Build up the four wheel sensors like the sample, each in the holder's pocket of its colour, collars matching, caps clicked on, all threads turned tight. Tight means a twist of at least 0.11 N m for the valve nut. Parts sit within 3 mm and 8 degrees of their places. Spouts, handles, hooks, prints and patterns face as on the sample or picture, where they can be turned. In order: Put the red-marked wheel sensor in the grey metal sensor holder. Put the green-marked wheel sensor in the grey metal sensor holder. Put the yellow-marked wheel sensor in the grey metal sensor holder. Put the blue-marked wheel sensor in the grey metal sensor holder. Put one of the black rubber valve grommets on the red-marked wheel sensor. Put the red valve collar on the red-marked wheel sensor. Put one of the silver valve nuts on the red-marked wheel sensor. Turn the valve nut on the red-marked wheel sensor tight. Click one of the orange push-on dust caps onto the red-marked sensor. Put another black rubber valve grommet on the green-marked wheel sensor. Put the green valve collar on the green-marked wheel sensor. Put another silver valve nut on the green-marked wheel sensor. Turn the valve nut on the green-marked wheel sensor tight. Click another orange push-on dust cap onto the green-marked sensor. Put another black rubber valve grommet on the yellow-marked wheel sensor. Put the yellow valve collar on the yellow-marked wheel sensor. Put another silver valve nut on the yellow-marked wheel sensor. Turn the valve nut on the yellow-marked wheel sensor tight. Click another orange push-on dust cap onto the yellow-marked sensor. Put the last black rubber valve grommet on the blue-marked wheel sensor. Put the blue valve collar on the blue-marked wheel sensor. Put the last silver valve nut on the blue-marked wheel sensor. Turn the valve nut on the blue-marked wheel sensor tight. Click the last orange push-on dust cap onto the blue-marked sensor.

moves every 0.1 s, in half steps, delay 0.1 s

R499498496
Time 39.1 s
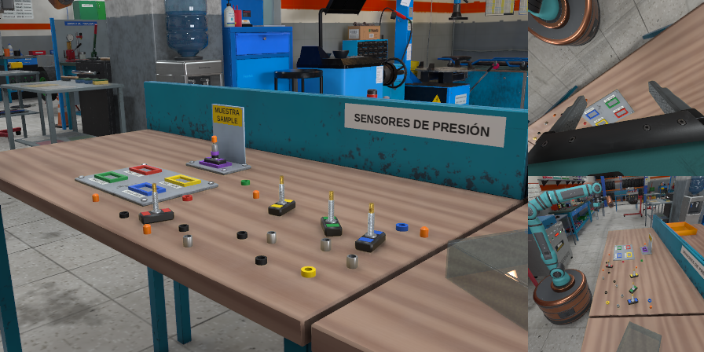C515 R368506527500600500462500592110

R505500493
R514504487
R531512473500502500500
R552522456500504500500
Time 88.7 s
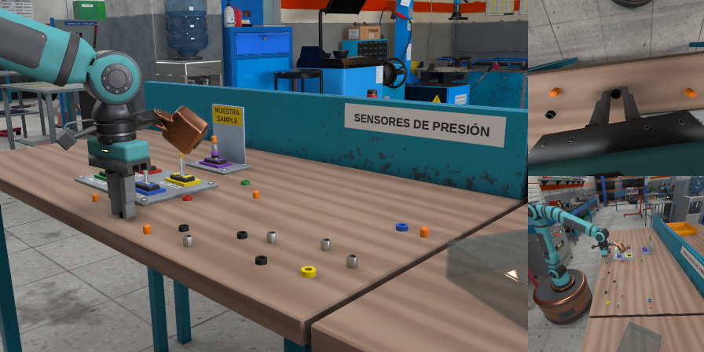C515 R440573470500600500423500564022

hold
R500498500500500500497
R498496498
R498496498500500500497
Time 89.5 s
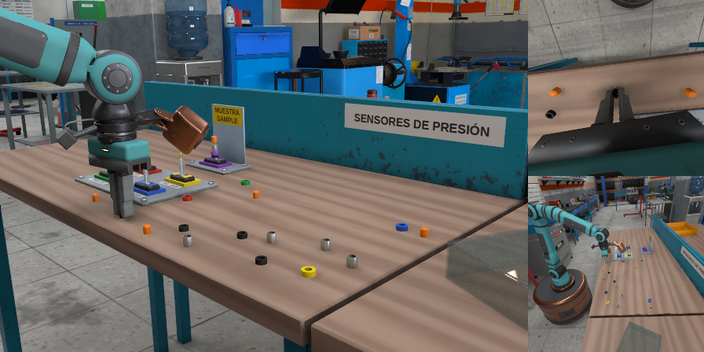C515 R440573470500600500423500564011

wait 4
R500486500
R499470504
R498444521500498498500
R494426542500496500500
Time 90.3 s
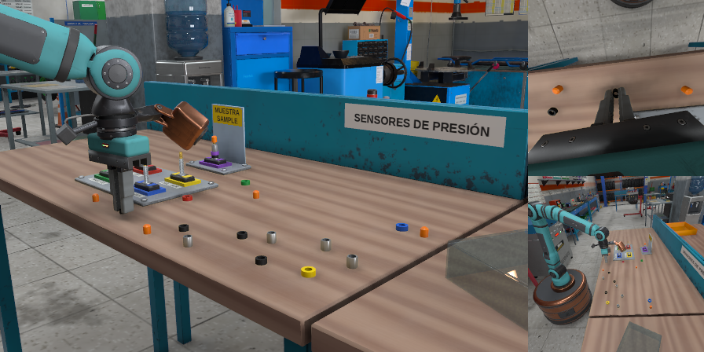C515 R440570471500600500423500564010

R493420575500492500500
R491428602500490500500
R488444621500490500500
R488456629500490500500
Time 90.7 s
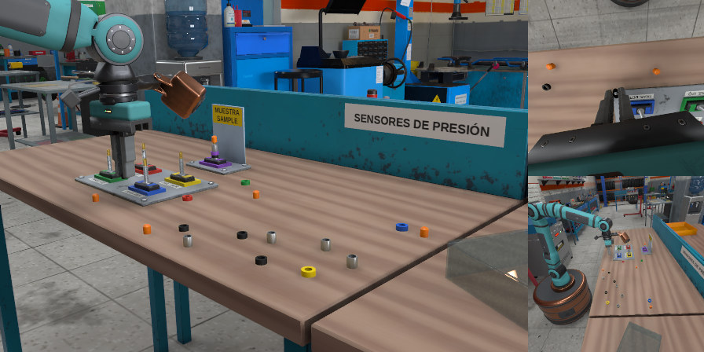C515 R439558482500600500421500561010

R487468633500490500500
R487474635502488500500
R488482637502490500500
R489484635502490502500
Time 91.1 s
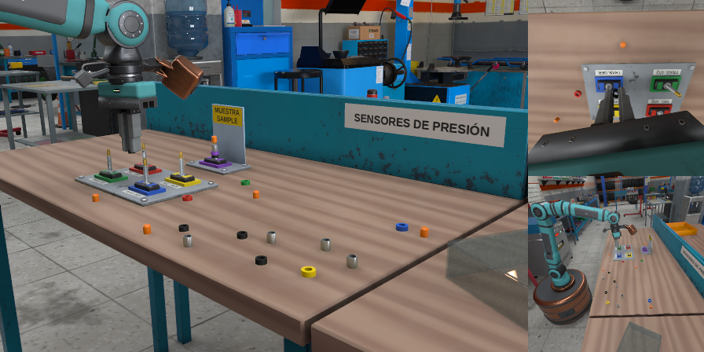C515 R437552508500600499416501555010

R489488631500490502500
R489488625500490500500
R490492608502492500500
R492494590502494500500
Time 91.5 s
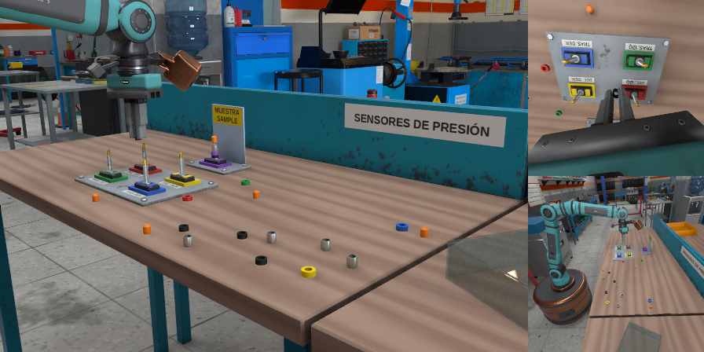C515 R435550532500600499413501549010

R494500567502494502500
R496506548
R496510527
R499512513
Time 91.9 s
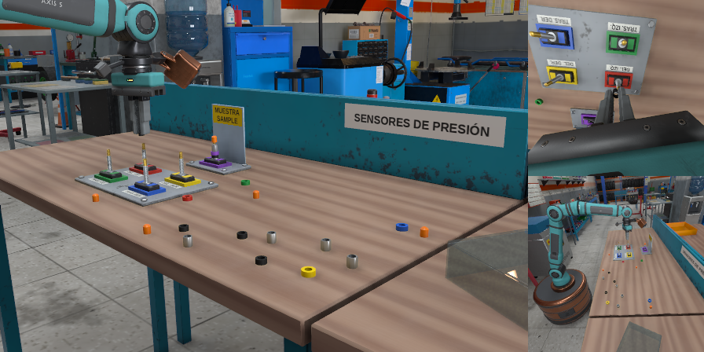C515 R434550544500600500412500547010

hold
R500502500
hold
hold
R500504498
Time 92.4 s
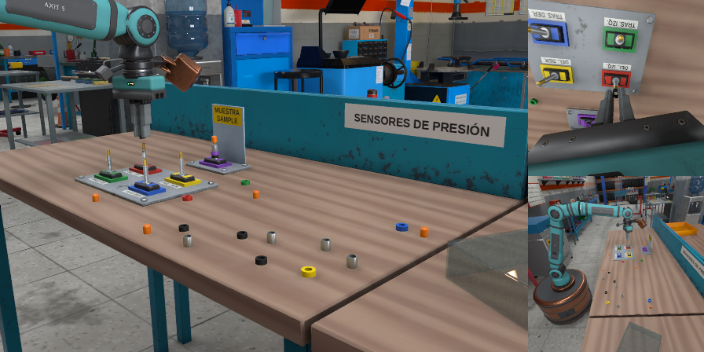C515 R434552545499600500412500547010

R500508498
R500512498
R500512498500506498500
R499510496500546500500
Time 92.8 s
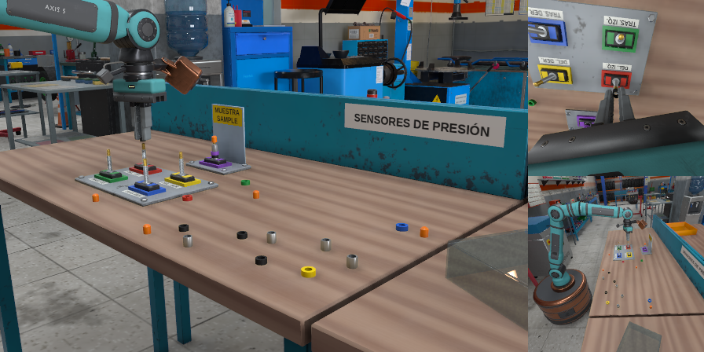C515 R434554545499600500412500547010

R499504496500590500500
R499500496500622500500
R500500498500632500500
R500500498500636498500
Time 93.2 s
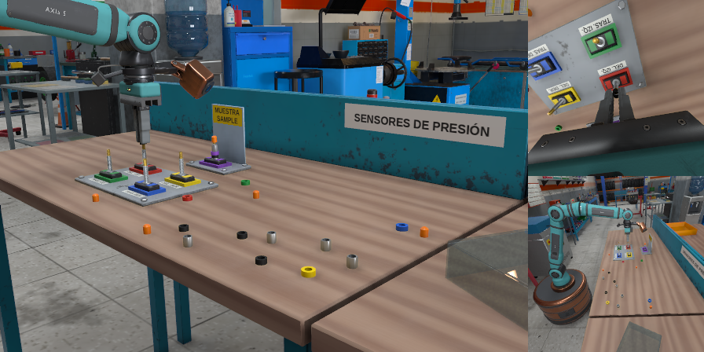C515 R434555545499600500448500585010

R500502498500636498500
R499502496500636500500
R499502496500630500500
R499506496500606500500
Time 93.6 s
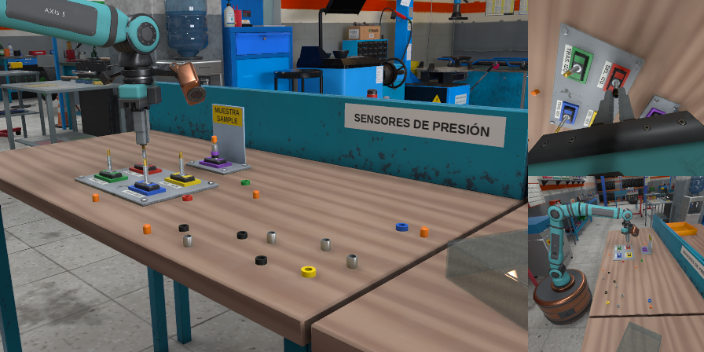C515 R434556545500600501528499596011

R500508498498574500500
R498508498498540500496
R500506498498516500509
R500502498500504500509
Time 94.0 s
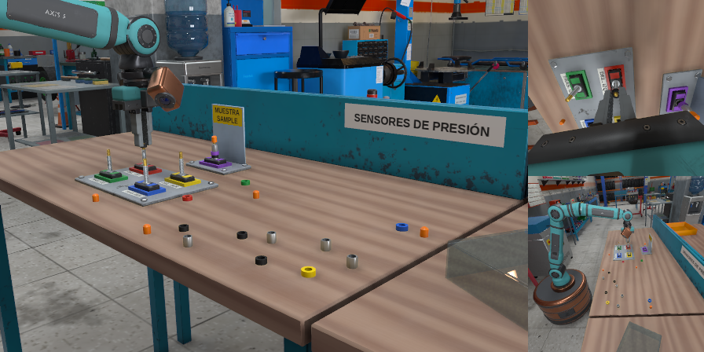C515 R434557545500600500566500575013

R500500498500500500509
R499498496500498500509
R499498496500498500509
R499498496500498500509
hold
R500498498500500500509
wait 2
R500508498
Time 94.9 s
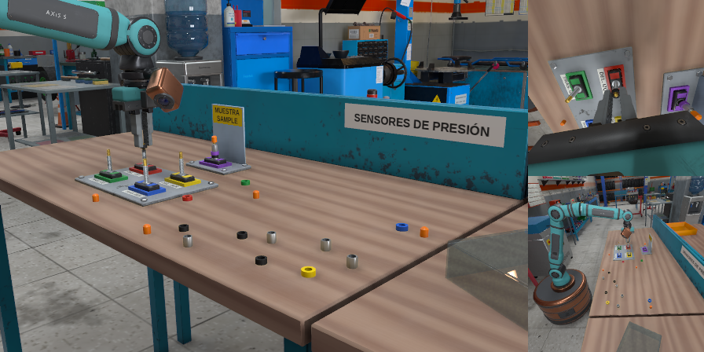C515 R434557545500600500567500575014

R500516498500500500509
R499530496
R499538496
R497538496
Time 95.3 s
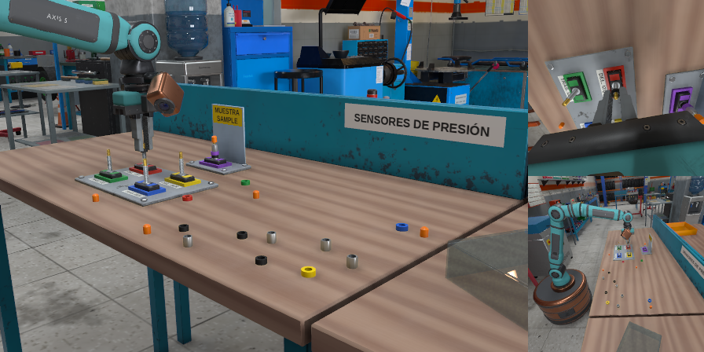C515 R434561545499600500567501575015

R500534498
R500528498
R500522498
hold
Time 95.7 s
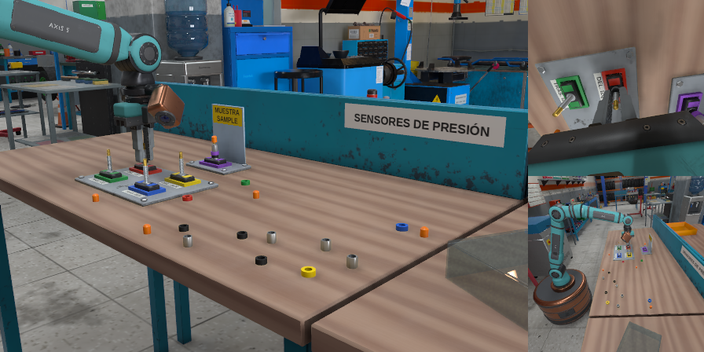C515 R434566545499600500567500575015

hold
R500504498500498500517
hold
R500504498
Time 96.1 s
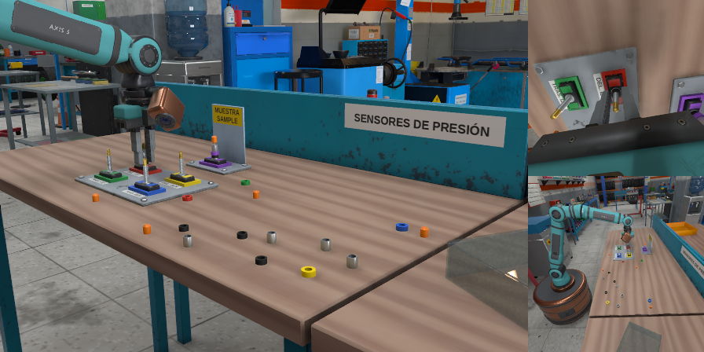C515 R434567545500600500566500575031

hold
R497494496
R497486496
R500470498
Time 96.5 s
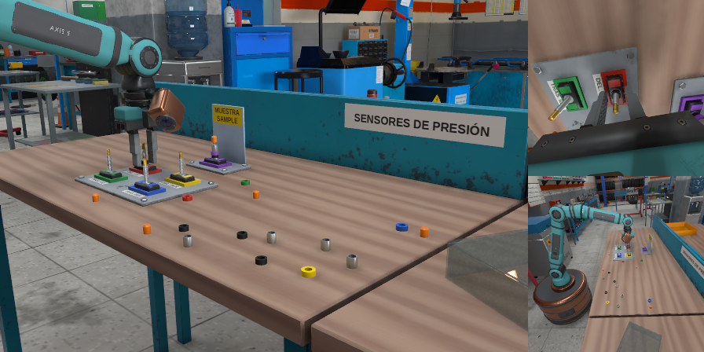C515 R434568545500600500566501575032

R500444498
R500422498
R502414491500496500500
R508418482502494500500
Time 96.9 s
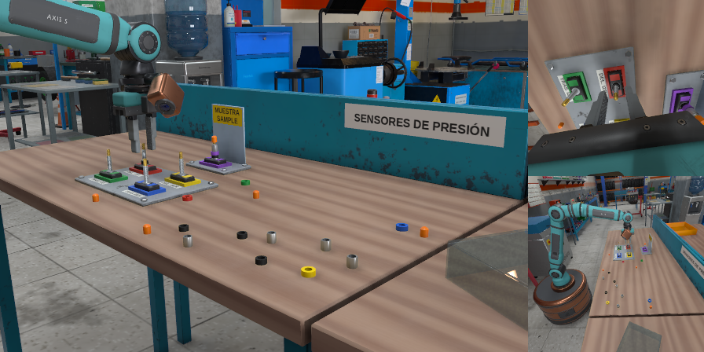C515 R434558545500600500566500575032

R525440454500492500500
R540462426500492500500
R553486403500492500500
R561502391500490500500
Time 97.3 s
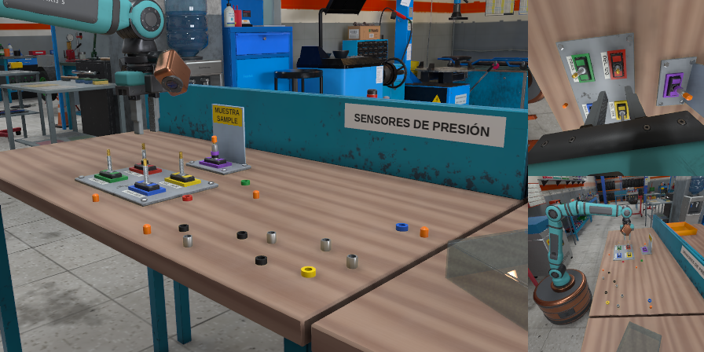C515 R439549536500600500562500578032

R562510387500490500500
R564514385500490498500
R562518387500490498500
R562524387500488498500
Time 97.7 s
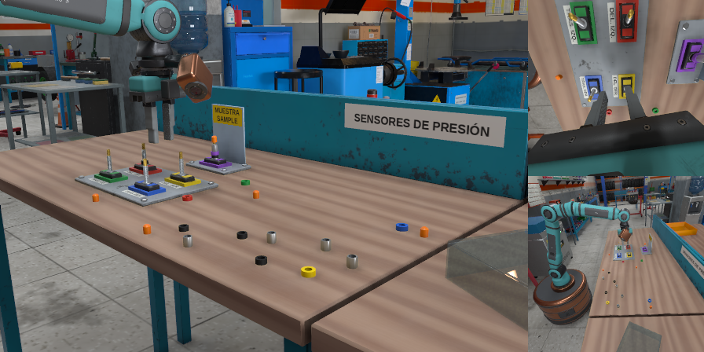C515 R450551517499600500557500582032

R556532396500490500500
R550538408500490500500
R540542428500492498500
R528544447498494498500
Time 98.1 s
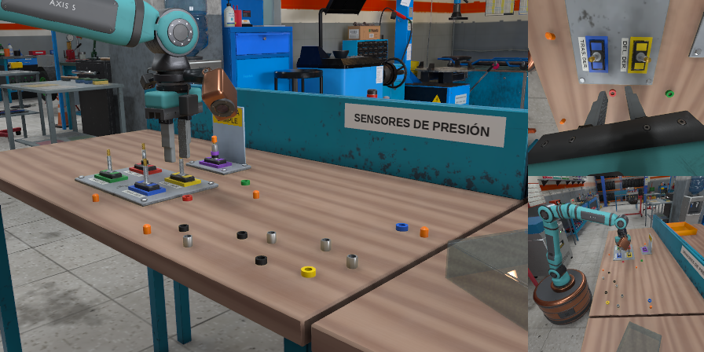C515 R461557500499600501552500585032

R517540466498496498500
R508534480
R504524489500498500500
R501516496
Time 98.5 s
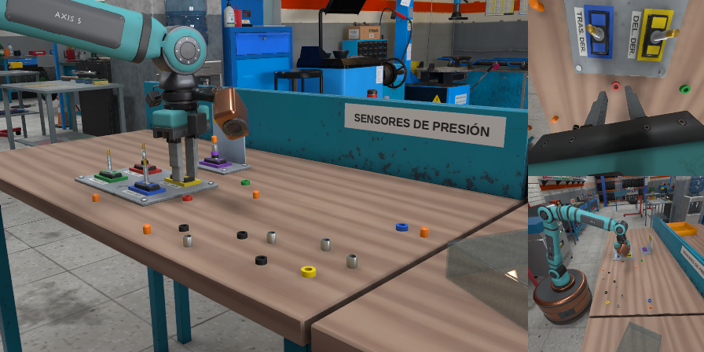C515 R464564494500600500550500587032

R500508498
hold
hold
hold
R500506500
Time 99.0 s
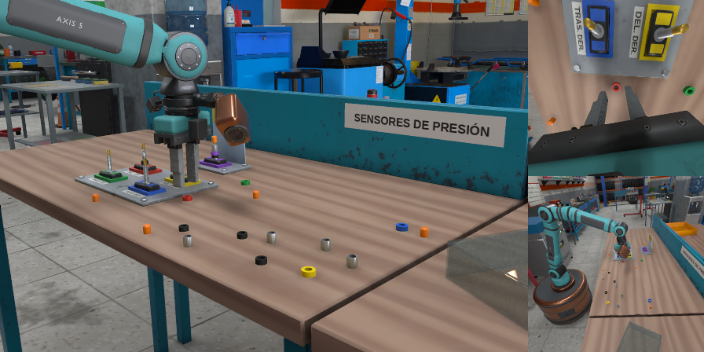C515 R464566493499600500549500587032

R500514500
R500524500
R498528498
R498528498
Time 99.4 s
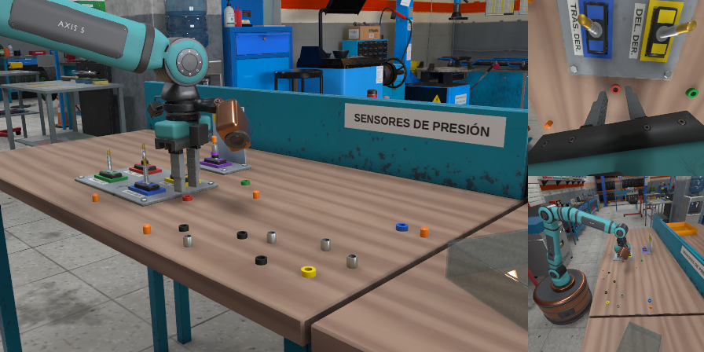C515 R464569494499600500549500587032

R498522498
hold
hold
hold
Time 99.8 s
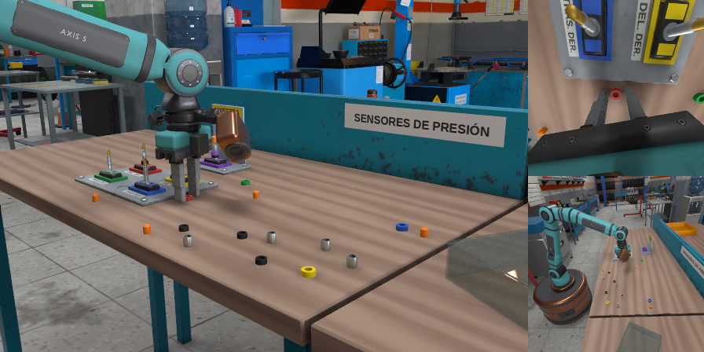C515 R464573494499600500549500587032

hold
R500498498500500500468
hold
hold
hold
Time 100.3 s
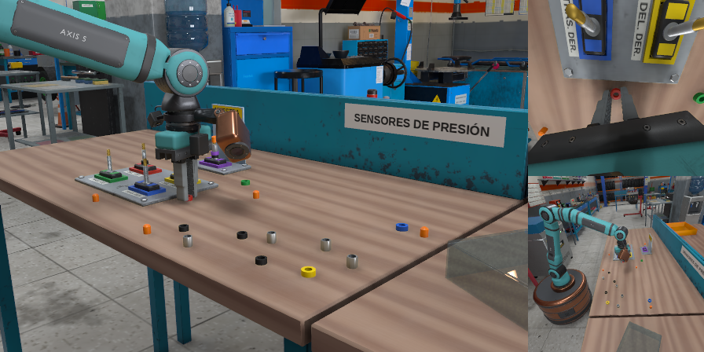C515 R464573494499600500549500587017

R498492498
R498482498
R498462500500496498500
R498444502500488498500
R492430512500478500500
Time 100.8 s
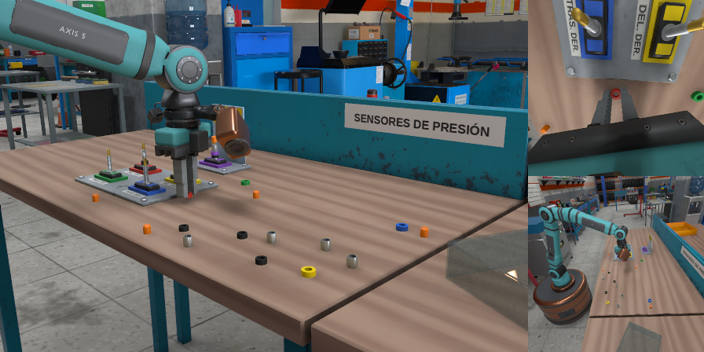C515 R464572493499600500549501587017

R481428526500468500500
R471434547502460500500
R462446561502456500500
R456458571500456500500
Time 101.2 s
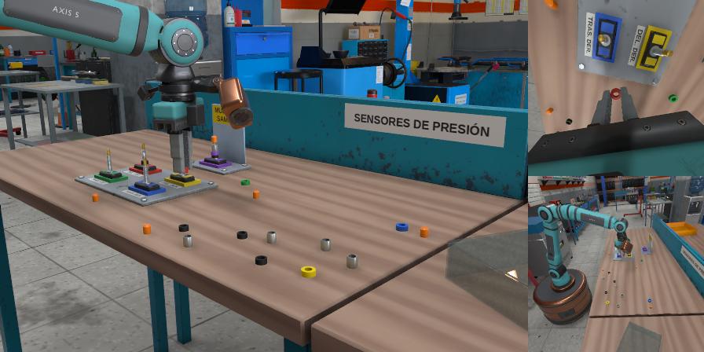C515 R462559498500600500533500594017

R454468575500456500500
R453474577500456500500
R453480577502456502500
R451484578502456502500
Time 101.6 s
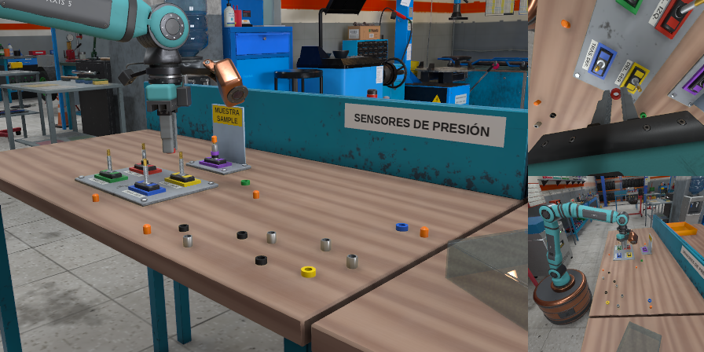C515 R454553511500600499506501600017

R451488578502456502500
R451488580500456500500
R453490579500456500500
R455492577500458500500
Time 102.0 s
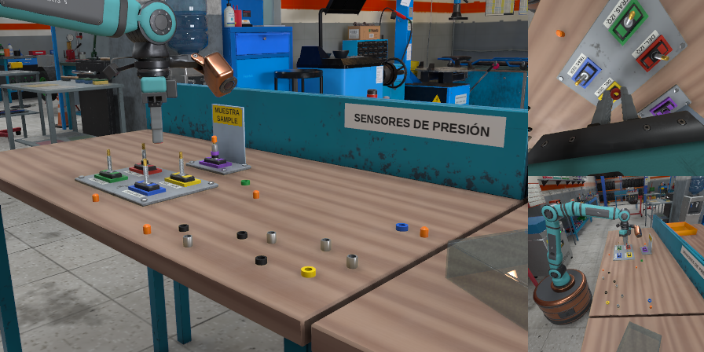C515 R445551525500600500479500598017

R456492571502460502500
R460492562502464502500
R467496550502470500500
R475502538502478500500
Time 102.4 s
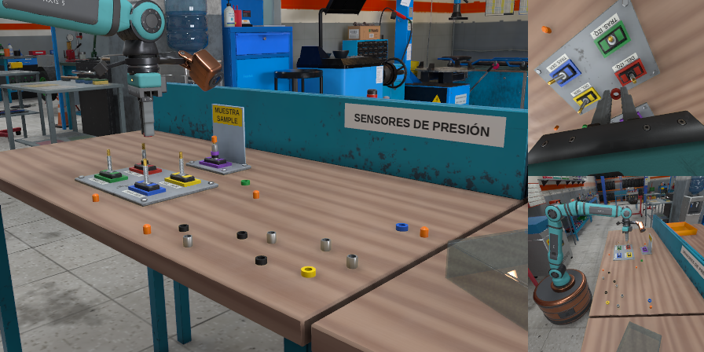C515 R438550538500600500455500589017

R483506526500484500500
R487508517500488500500
R492510510
R496508503
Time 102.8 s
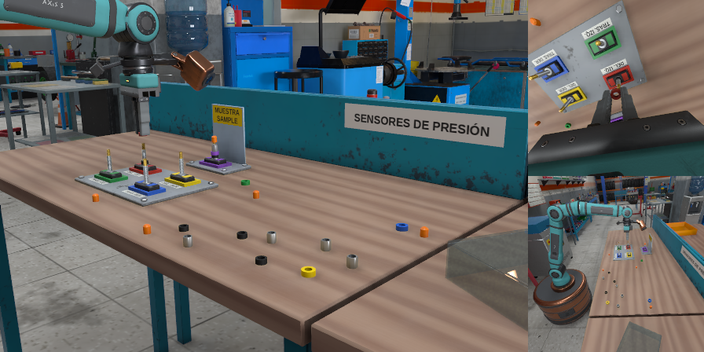C515 R434551544500600499444500583017

hold
R500500498
hold
hold
hold
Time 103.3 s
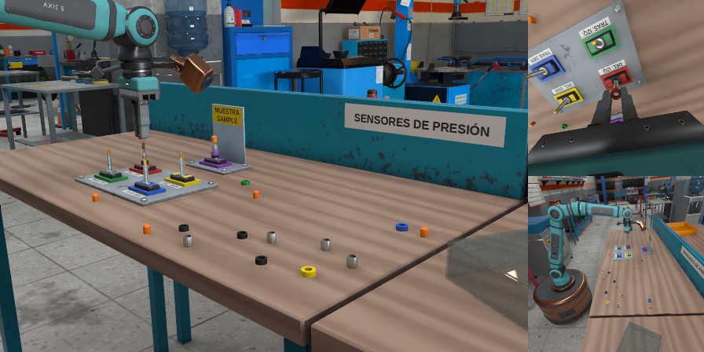C515 R434552545500600500443500582017

hold
R499496496
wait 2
R499504496
R499512496
R499522496
R499528496
R500532498
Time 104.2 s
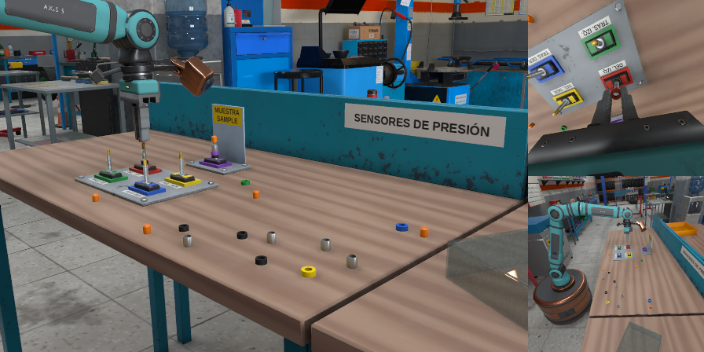C515 R434554544500600500443500582017

R500536498
R500536498
R499536496
R500526498
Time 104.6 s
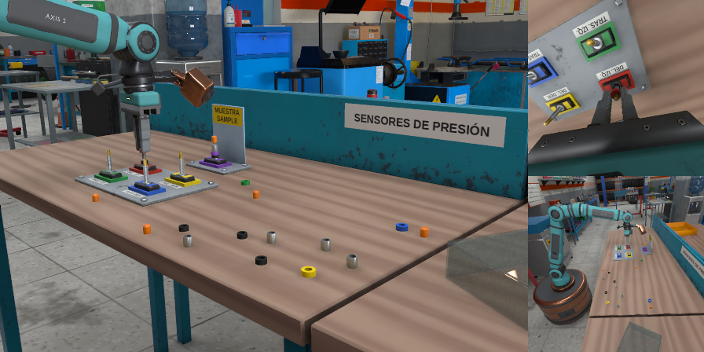C515 R434561544500600500443500582017

R497518496
hold
hold
hold
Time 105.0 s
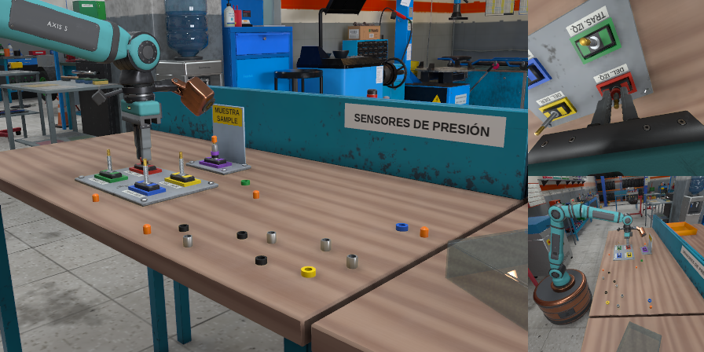C515 R434565545500600500443500582017

R499500496500500502513
hold
hold
hold
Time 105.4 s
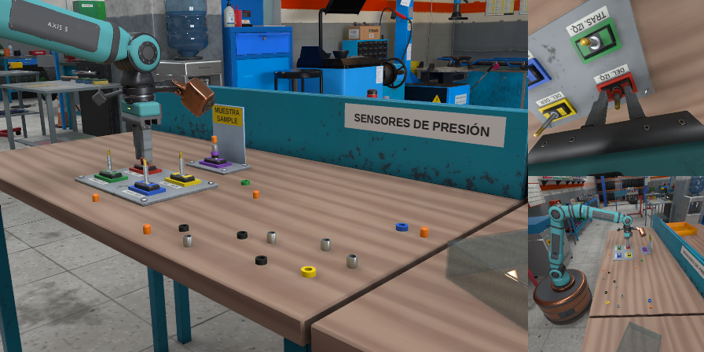C515 R434566544500600500443500582030

R500490498
R500478498
R500452498
R500422498500496498500
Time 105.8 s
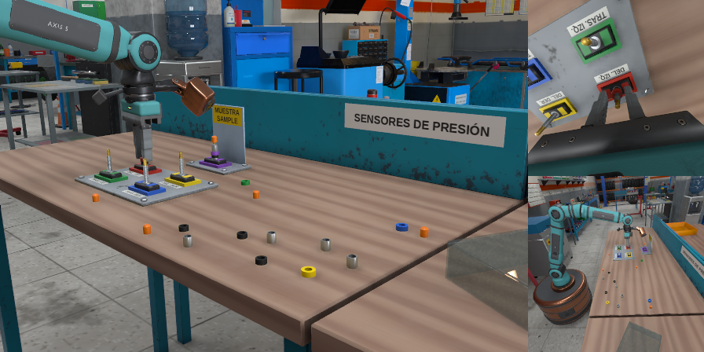C515 R434565544499600500443500582030

R499402496500490500500
R499394494500480500500
R507412476500472500500
R518440447500466500500
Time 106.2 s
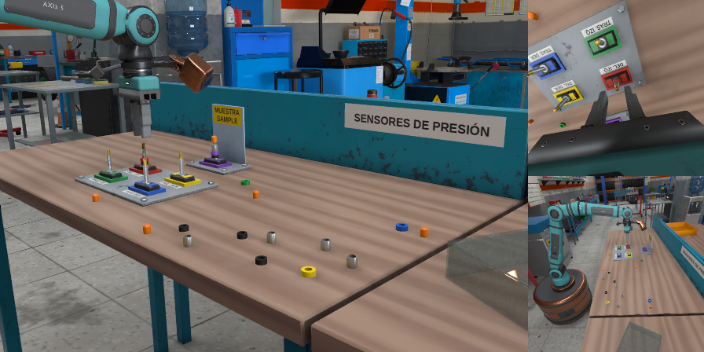C515 R434550544500600500439500579030

R529472412500462500500
R536496388500458500500
R539512373500456500500
R542520369500454500500
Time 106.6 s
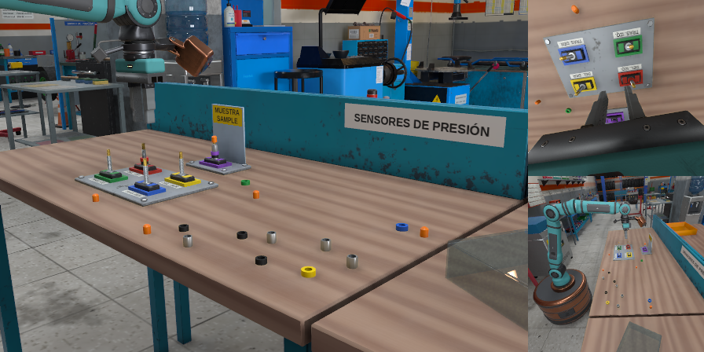C515 R438543532500600500423500563030

R544524368500452500500
R544524368500452500500
R542524367500452500500
R542524367500454498500
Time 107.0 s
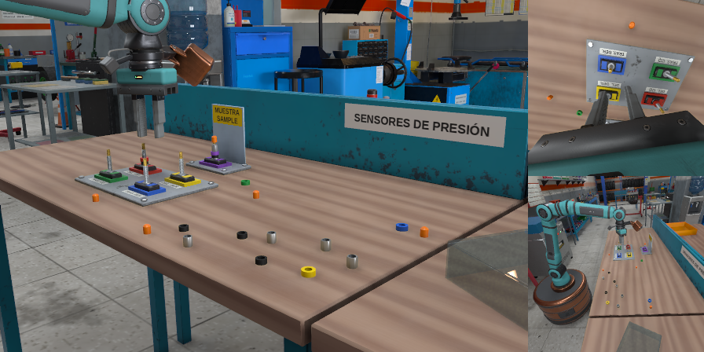C515 R446547509499600500408499538030

R544524366500454498500
R544524368500452498500
R544526368498452500500
R542526371498452500500
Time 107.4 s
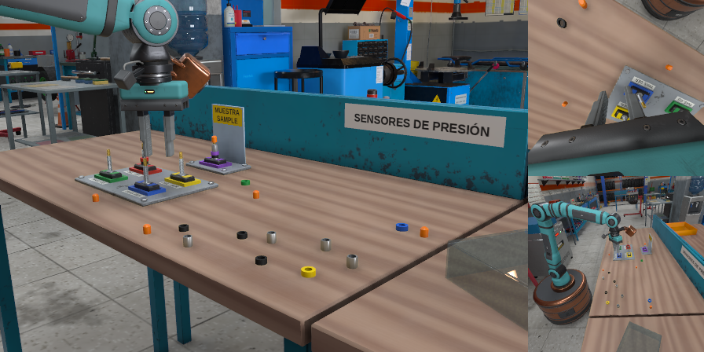C515 R454552486500600501401500510030

R542524371498452500500
R542524371500452498500
R542524371500454498500
R541524373498456500500
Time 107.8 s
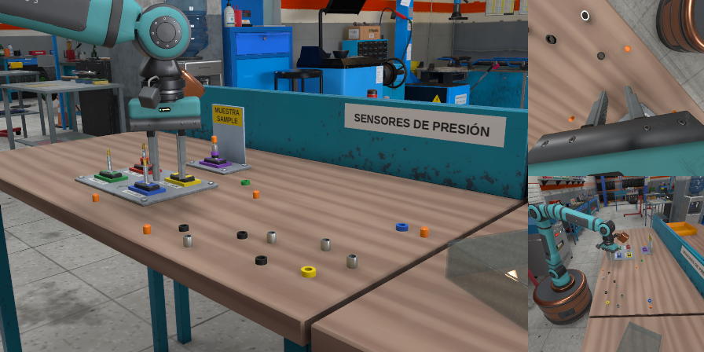C515 R463557463500600501402500480030

R537522386498458500500
R531520404498464500500
R523520426500472498500
R515520446498480498500
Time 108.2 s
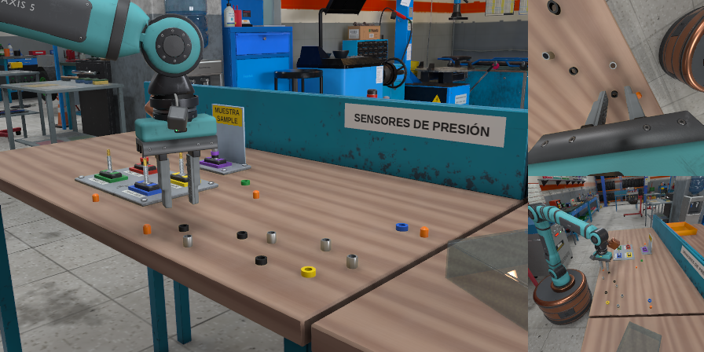C515 R470561443500600501410500456030

R511520465498486500500
R505516483498492500500
R502512491
hold
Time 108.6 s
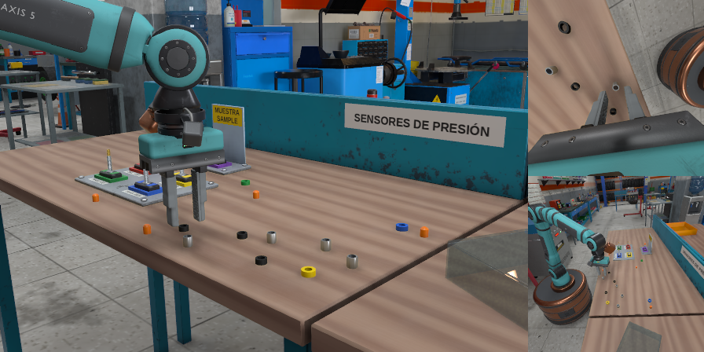C515 R473565435500600500415500447030

R498502498
hold
hold
hold
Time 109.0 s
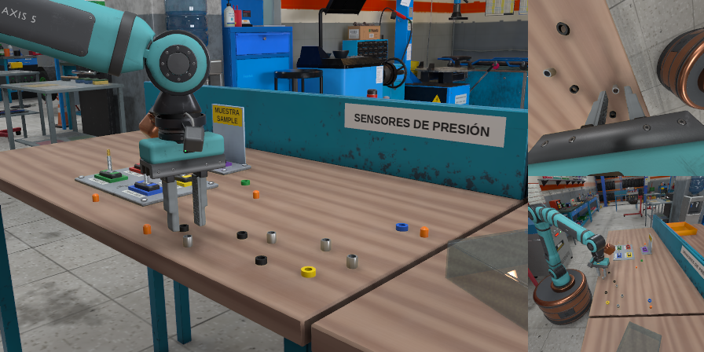C515 R473566434500600500416500446030

hold
R498496500
R498496502
R497496505
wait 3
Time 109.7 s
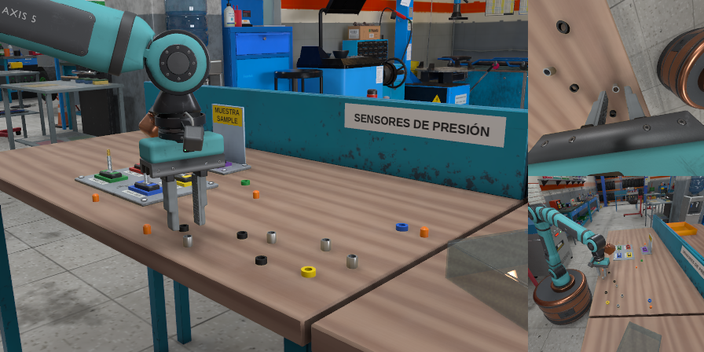C515 R473566435500600500415500447030

R498498500500504500500
R498498500500506500500
R498498500500512500500
R498498500500514500500
R498500500500516500500
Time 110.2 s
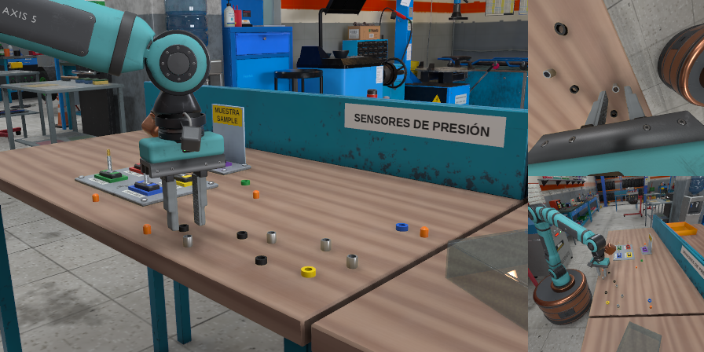C515 R473566435500600500413500451030

R498500500500516500500
R498500500500516500500
R498498500500516500500
R498500500500516498500
